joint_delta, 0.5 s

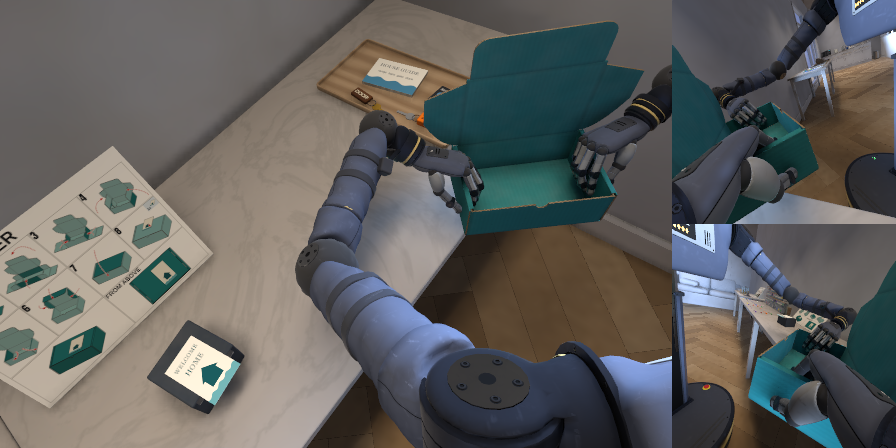R joints 54 26 -49 57 112 -100 -68, 501 -125 98, -48 24 -84, -12 93 34, 2, tips 20 36 124, 18 55 126, 3 52 125, -12 49 121, -27 50 109. L joints 53 30 -54 62 117 -92 -71, 502 122 90, -40 -28 -87, 12 93 -36, 3, tips 22 -41 122, 21 -60 125, 4 -58 124, -12 -59 120, -29 -60 110. Torso joints 686. Base. Camera 29 302 811, 54 8 -84, -5 -99 -13

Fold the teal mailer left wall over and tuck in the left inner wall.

R496501503503503504499498t494528488i502484494m501495498r500499499l500501500 L497501502502502504499497t498482492i499511496m500501500r500500500l500501500 B500500323
